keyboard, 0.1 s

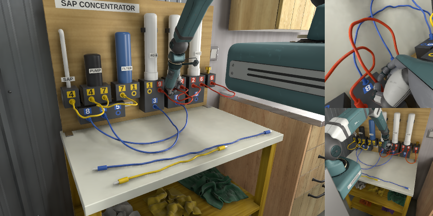R 70 254 1033, 29 67 68, -62 68 -39, 0, tips 18 35 105, 19 56 107, 7 43 69. Camera 404, 0 32 95, 100 -1 0

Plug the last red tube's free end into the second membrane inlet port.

> r7 s8 z9 index 0 2 0 middle 0 1 1
